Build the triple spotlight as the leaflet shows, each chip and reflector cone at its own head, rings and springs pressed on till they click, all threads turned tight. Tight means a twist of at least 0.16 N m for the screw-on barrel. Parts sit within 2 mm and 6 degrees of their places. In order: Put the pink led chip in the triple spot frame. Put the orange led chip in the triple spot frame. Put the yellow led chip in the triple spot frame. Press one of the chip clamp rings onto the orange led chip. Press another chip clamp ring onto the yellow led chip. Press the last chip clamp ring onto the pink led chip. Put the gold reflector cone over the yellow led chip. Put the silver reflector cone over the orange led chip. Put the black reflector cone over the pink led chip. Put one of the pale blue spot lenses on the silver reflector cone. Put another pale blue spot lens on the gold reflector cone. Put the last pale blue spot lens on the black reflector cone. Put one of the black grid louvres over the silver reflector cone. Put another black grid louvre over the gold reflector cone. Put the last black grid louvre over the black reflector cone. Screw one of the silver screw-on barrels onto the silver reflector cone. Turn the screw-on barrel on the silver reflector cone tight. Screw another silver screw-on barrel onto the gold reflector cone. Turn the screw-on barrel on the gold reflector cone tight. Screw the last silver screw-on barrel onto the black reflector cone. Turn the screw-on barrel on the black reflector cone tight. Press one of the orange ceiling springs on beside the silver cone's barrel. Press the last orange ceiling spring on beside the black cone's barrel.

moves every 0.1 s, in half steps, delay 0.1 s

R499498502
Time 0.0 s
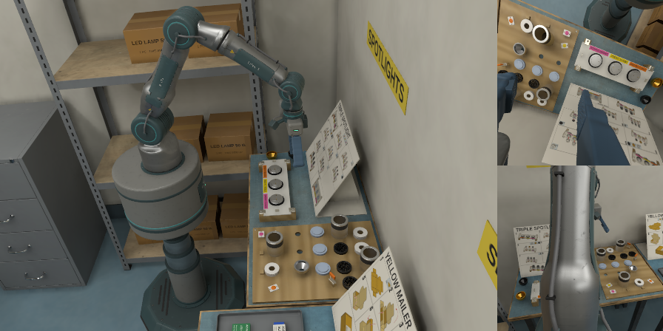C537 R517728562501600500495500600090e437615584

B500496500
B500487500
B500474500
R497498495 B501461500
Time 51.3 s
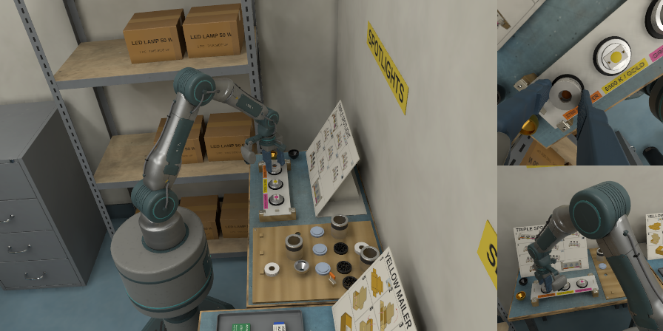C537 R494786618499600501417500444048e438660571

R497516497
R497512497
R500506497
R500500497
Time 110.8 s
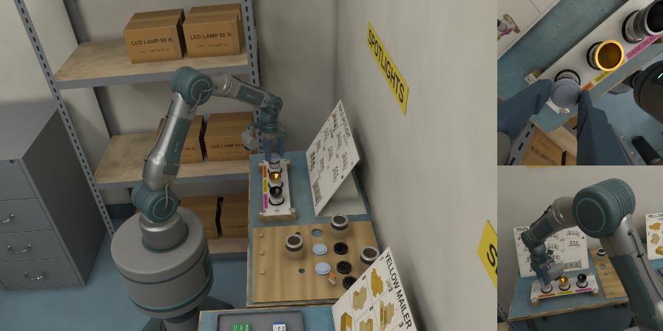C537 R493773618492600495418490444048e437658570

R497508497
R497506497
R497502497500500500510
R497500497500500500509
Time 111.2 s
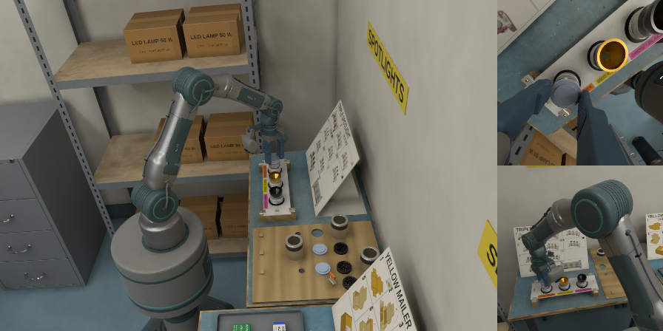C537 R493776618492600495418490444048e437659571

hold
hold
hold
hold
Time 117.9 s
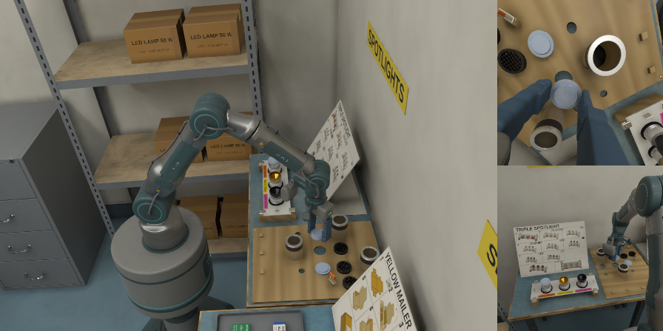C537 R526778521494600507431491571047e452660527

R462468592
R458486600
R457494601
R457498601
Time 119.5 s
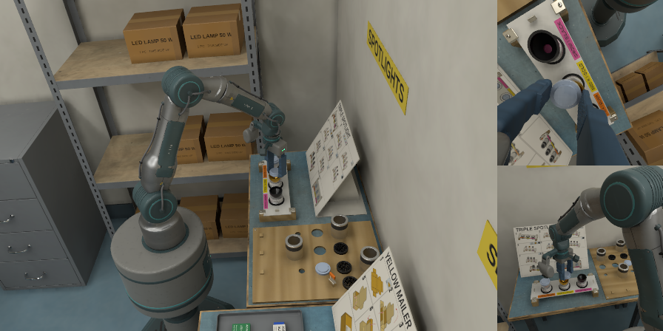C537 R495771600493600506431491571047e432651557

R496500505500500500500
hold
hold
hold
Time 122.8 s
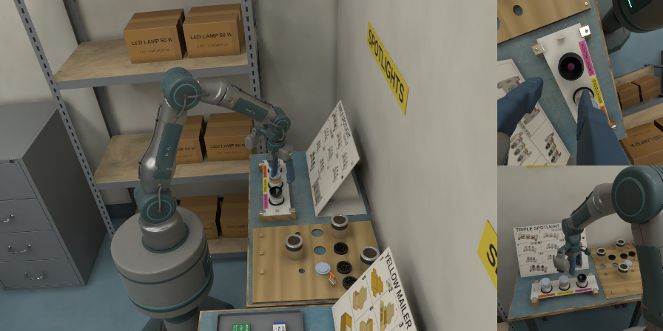C537 R499768583492599507419490558061e432650549

R528498392498460499500
R528500392498458499500
R528498392498456499500
R529498390498454499500
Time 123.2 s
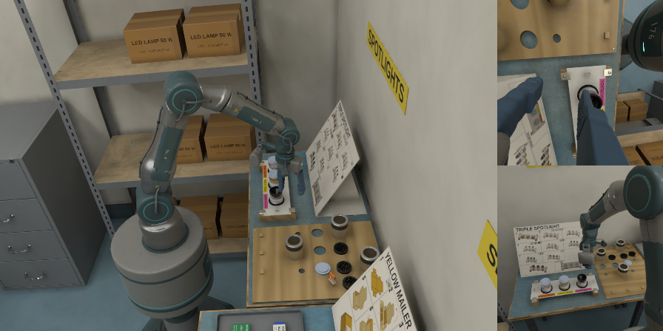C537 R505767561491599504406490533061e434650542

R528498392498454499500
R530500393497452500500
R530498393497452500500
R531498391498454499500
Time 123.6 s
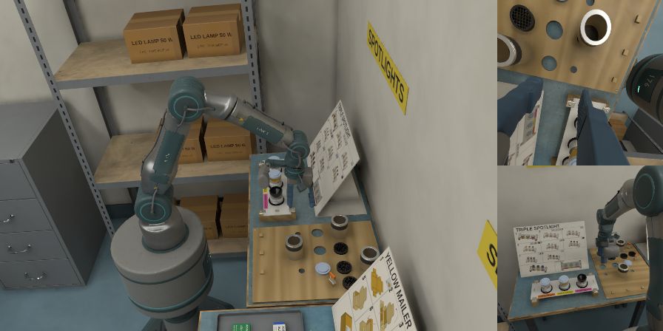C537 R512767538490600501400490500061e438651535

R530498393498454499500
R530500393498454499500
R530500393498456499500
R530504393498460499500
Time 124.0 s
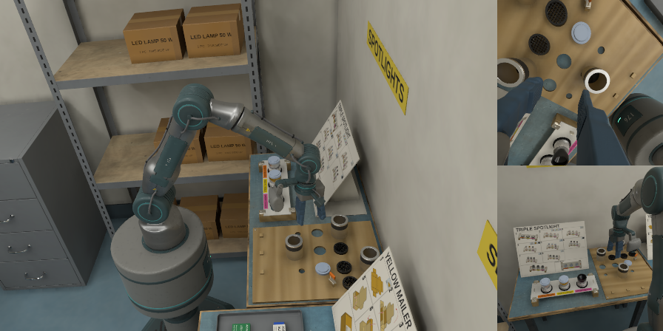C537 R518768516490600498406490468061e444654527

R530512396498462499500
R525536408498464499500
R521560422497468497500
R516580448497474497500
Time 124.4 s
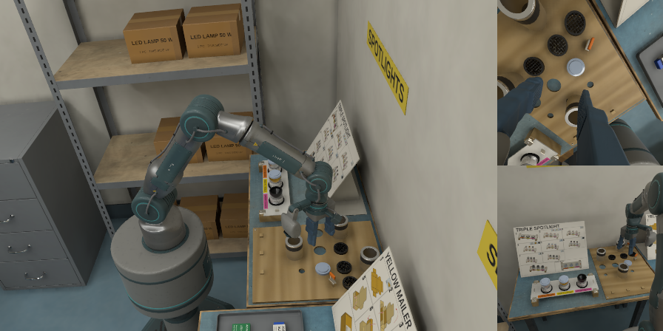C537 R524771495491600496418491443061e450660519

R508584471498478499500
R502570488498486499500
R500548497
R499522502
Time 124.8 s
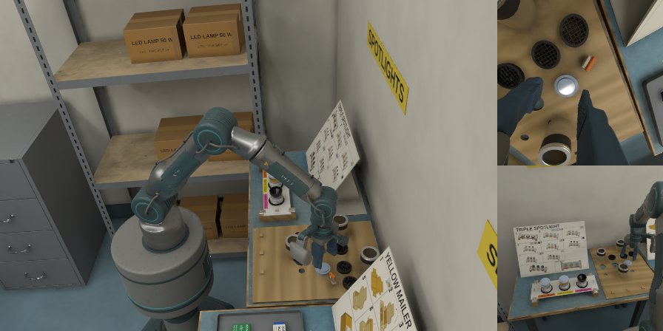C537 R527787486492600495428491431061e458667513

hold
hold
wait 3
R499498504
R498498506
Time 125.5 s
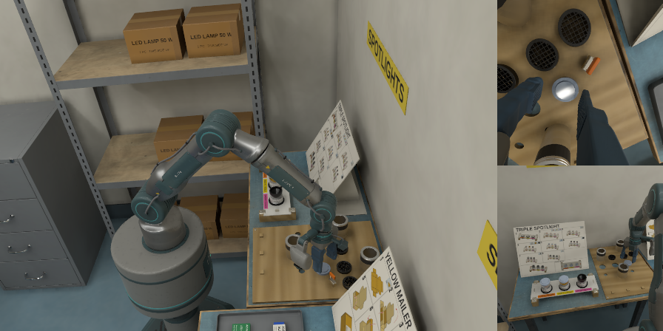C537 R527791486493600494428491431061e459668513

hold
hold
R499496502
R499498502
R497506500
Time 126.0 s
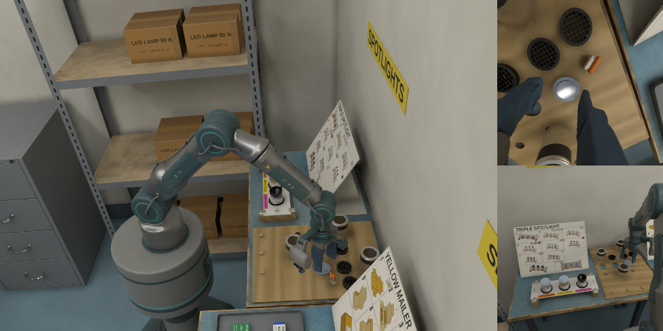C537 R527791487493600494428491431061e459668513

R496516499
R493522499
R494522501
R497518503
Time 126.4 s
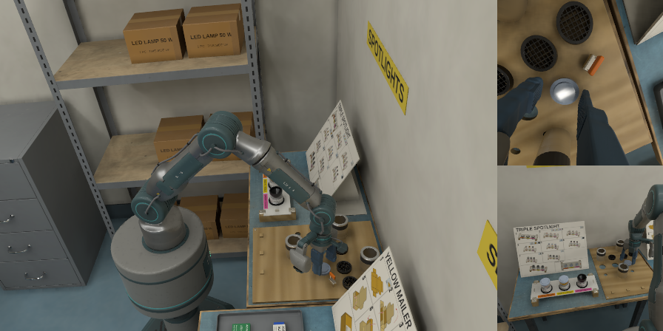C537 R526794487493600494428491431061e461669513

R500510503
R500504503
hold
hold
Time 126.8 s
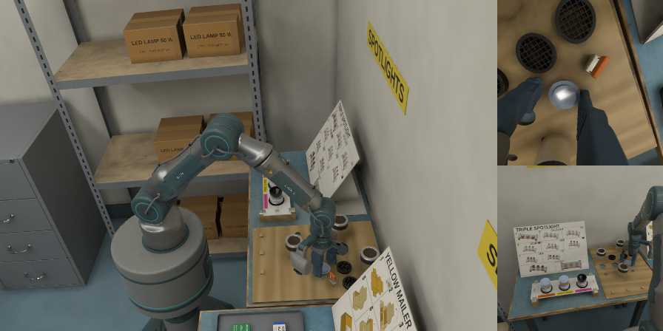C537 R527797487493600494428491431060e462671512

R497496503500500500483
hold
hold
hold
hold
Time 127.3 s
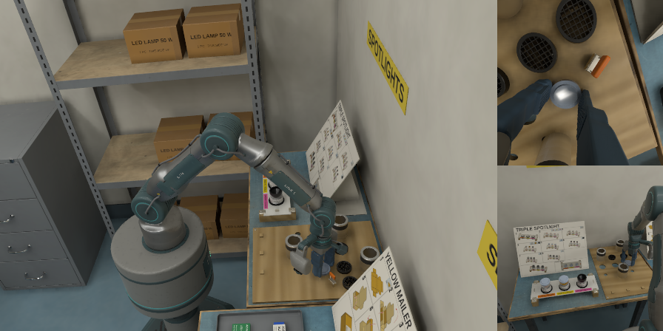C537 R527797487493600494428491431048e462671512

hold
R497476500
R497450503
R497422507
R493408518
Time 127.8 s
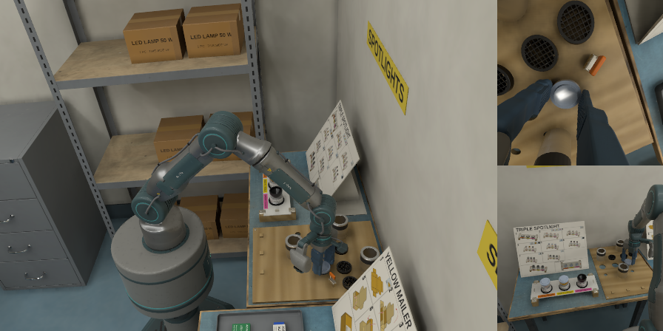C537 R527792487493600494428491431047e460668513

R485404534
R477414554499500502500
R468438575
R463464591
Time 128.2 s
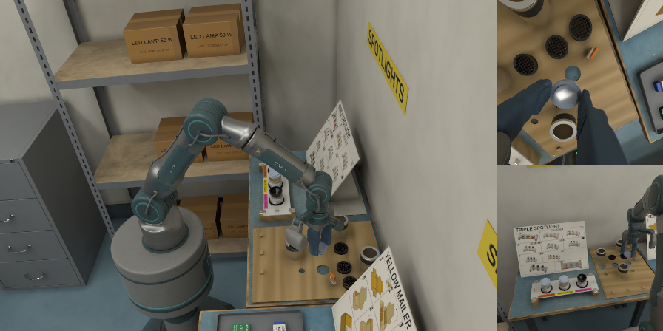C537 R524774493493600493428491431047e450659519

R458484600
R457494601
R459498603
R460498601
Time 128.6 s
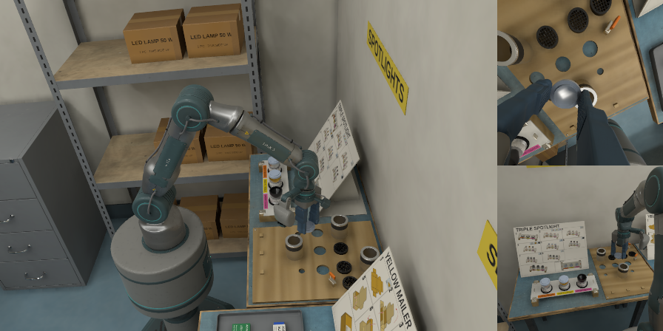C537 R516770513493599493429490431047e442653528

R458498600
R457498601
R459498603
R459500603
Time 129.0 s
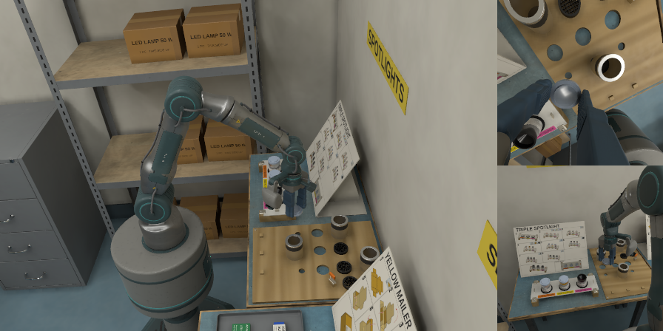C537 R508770534493599493429490431047e435650536

R458500600
R460500598
R461500594
R464502586
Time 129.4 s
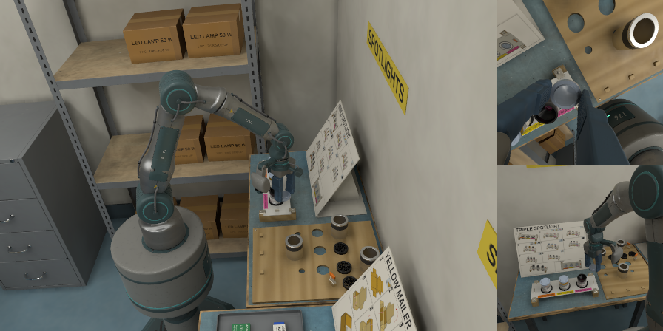C537 R499770555493599493429490431047e430648542

R473506566
R482510542
R492508519
hold
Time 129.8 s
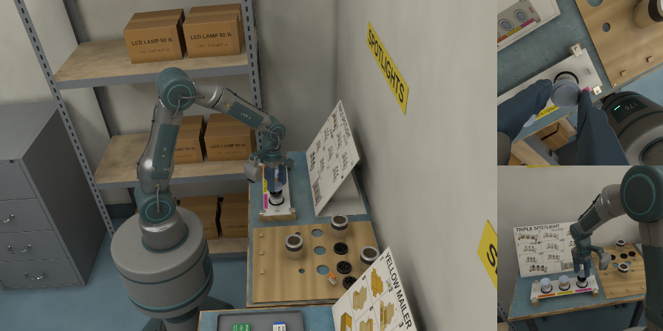C537 R494771569493599493429490431047e429648547

hold
hold
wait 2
R497498497
R498498496
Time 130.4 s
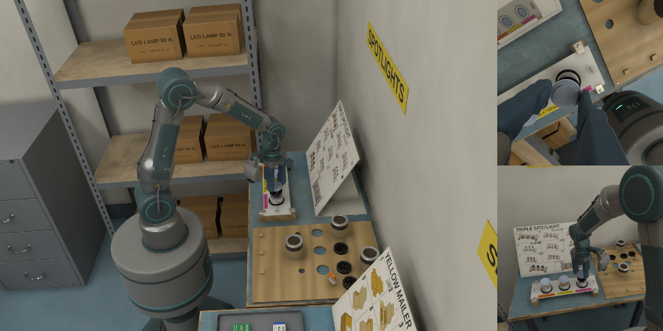C537 R494772570493600494429490431047e429648547

hold
hold
hold
R498500499
R497504500
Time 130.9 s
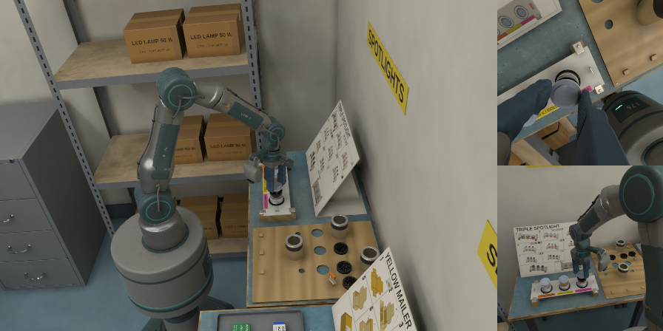C537 R494772569493600494429490431047e429648547

R497510500
R497512497
R497512497
R498510499
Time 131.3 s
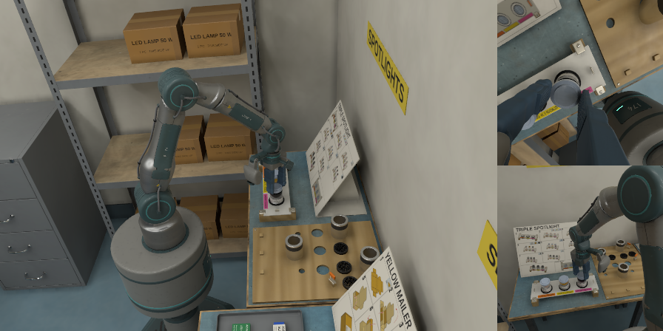C537 R493774569493600494429490431047e430649548

R498506499
R497504497500500500510
hold
hold
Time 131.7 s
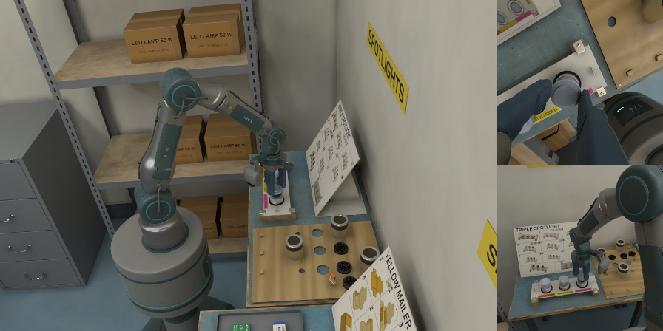C537 R493776569493600494429490431051e431649548

hold
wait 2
R497480497
R498462493
R512458479501504498500
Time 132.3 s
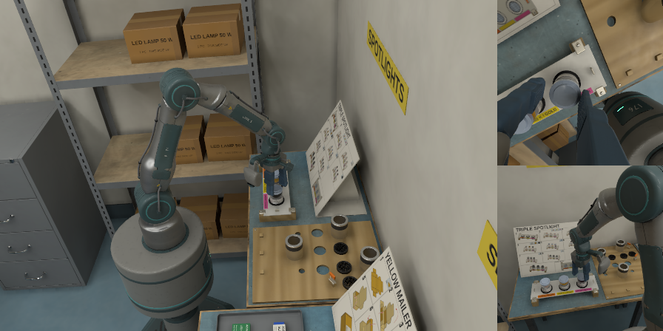C537 R493775569492600494429490431058e431649548

R531466461500508500503
R552478439500516500500
R564488423500522500500
R572494414501526498500
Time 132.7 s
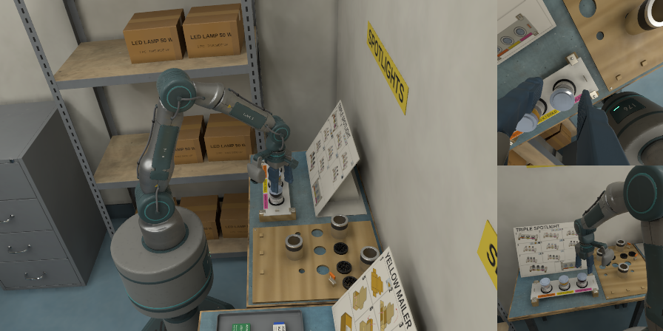C537 R499768562492600494425491435061e430648544

R574498414501530498500
R574498414498534499500
R573500415498536499500
R573498415498536496500
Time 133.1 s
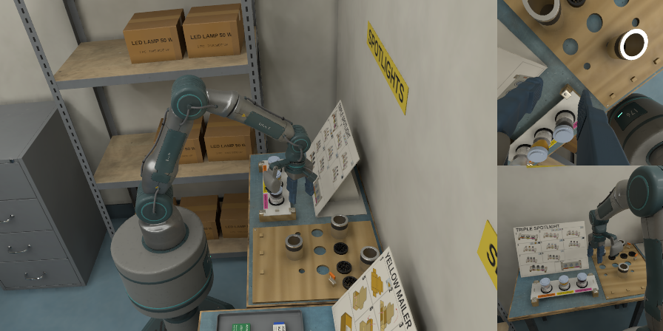C537 R515768544491600497413491452061e440652538

R572500414498536496500
R573502415497534497500
R572512417498534499500
R564538426498532499500
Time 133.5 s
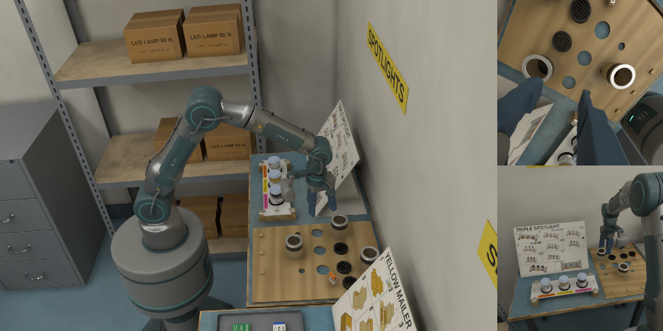C537 R530768526492600499403492476061e451659531

R553564437500528497500
R535584459498524496500
R520586478498518496500
R506572492498510499500
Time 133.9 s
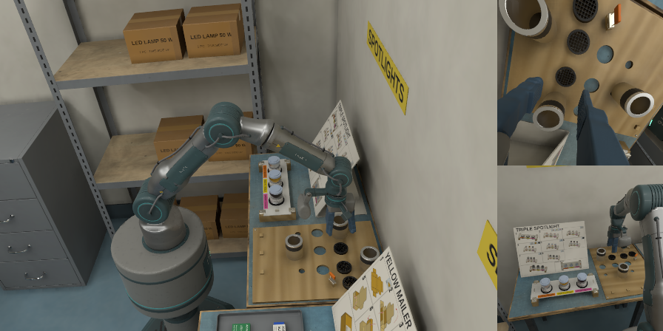C537 R542780513492600501400492497061e464670524

R501550498498504499500
R499524502
hold
hold
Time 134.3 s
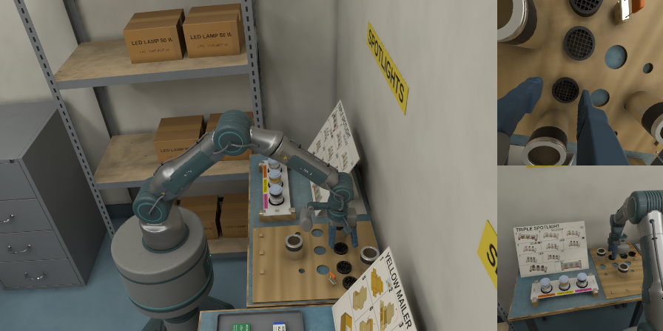C537 R543792512493600500400493502061e469675523

hold
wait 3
R497498503
hold
hold
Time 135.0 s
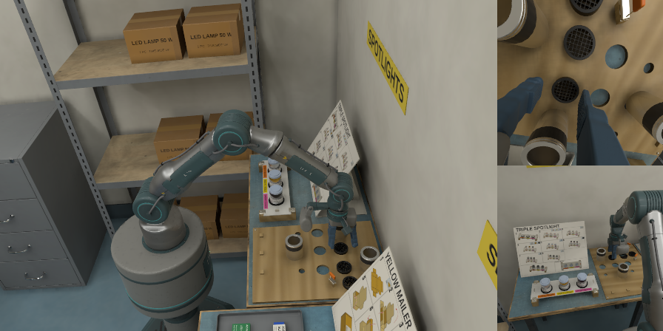C537 R543792512493600500400493502061e469675523

hold
R497510500
R497524500
R499526502
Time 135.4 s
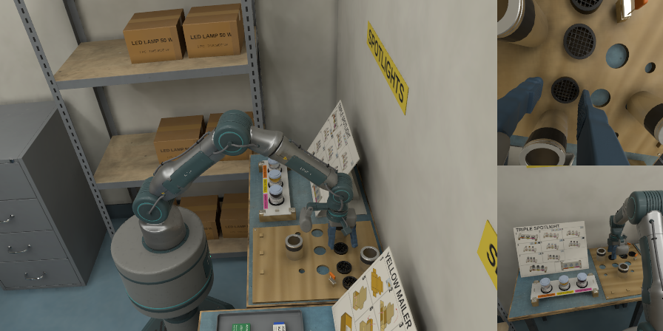C537 R543793512493600500400493502061e469675523

R500516500
R500506500
R499502502
R499498502
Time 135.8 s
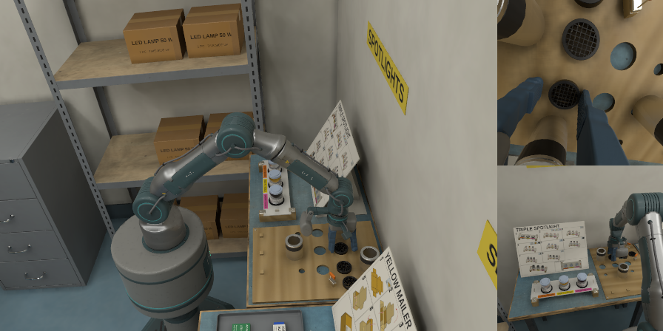C537 R543797512493600500400493502061e471677523

R499498502500500500483
hold
hold
hold
hold
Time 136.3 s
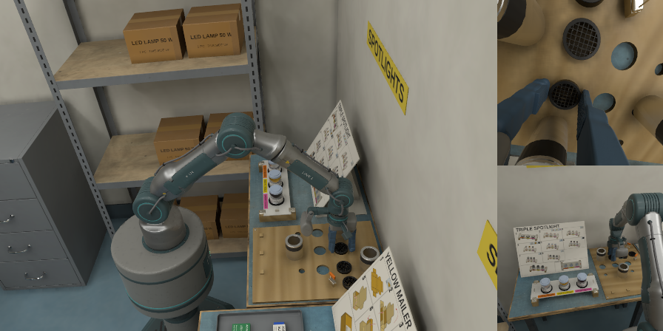C537 R543797512493600500400493502049e471678523

hold
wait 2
R497472500
R497446503
R494414508
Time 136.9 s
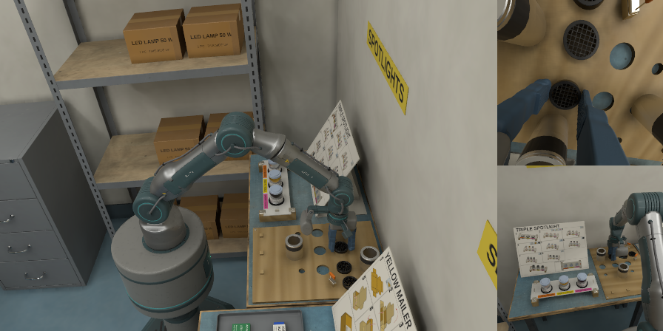C537 R543794512493600500400493502049e470677523

R491400518
R482398539
R471412559
R462440580
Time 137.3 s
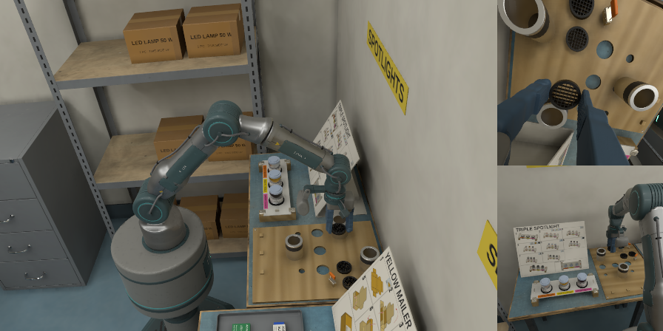C537 R541775518493600500400493502049e462668526

R455466595
R450488604502498501500
R449494605
R449496605
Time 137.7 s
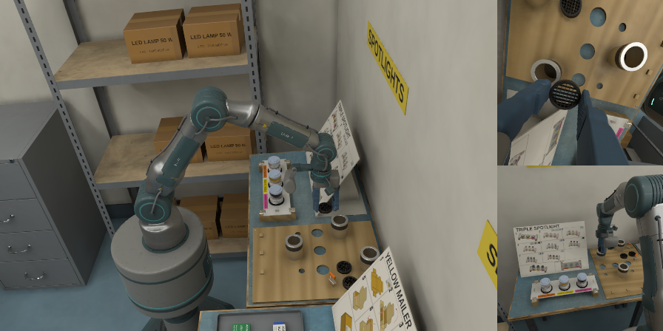C537 R531769537493600500400493501049e453660534

R449498605
R449498605500498500500
R450498604
R450498604
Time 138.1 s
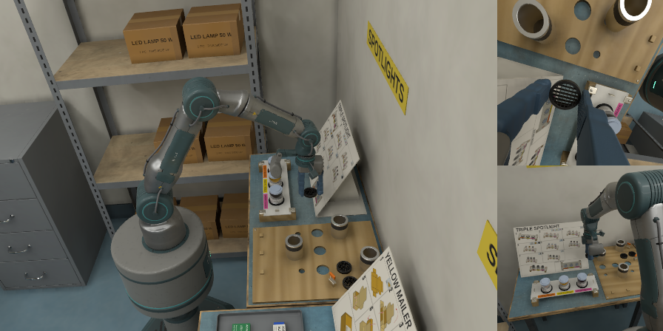C537 R521768559494600499400494500049e446656543

R450498604
R450496604
R450498604
R450498604502498501500
